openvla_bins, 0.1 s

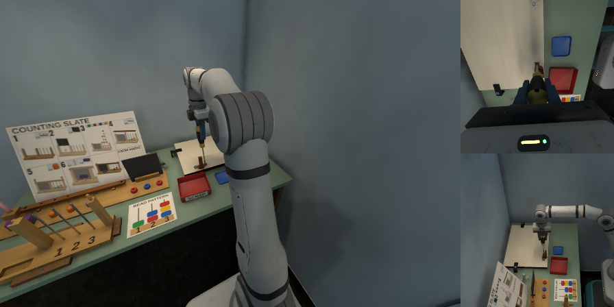R -125 -80 668, -1 83 56, 46 50 -73, 31. Base. Camera 515, 0 -82 -58

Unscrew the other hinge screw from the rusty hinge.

128 125 126 129 132 131 1 128 128 128
